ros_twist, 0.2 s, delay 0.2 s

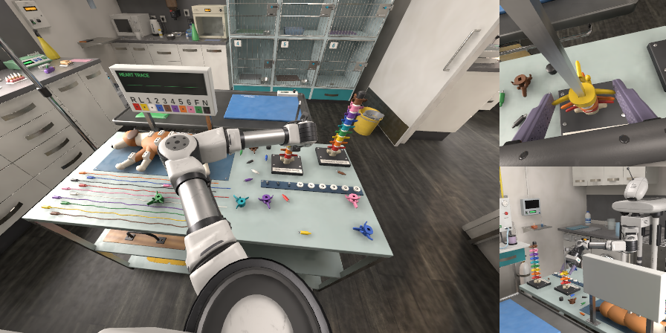R 848 -116 142, 70 2 -71, 3 -100 0, 78. Base. Camera 250 8 603, 69 7 -72, 10 -100 0

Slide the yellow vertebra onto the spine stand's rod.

twist: {linear: {x: 0.000, y: -0.001, z: -0.004}, angular: {x: 0.00, y: 0.00, z: 0.00}}
gripper: {position: 0.096}
cmd_vel: {linear: {x: 0.000, y: 0.000}, angular: {z: 0.00}}
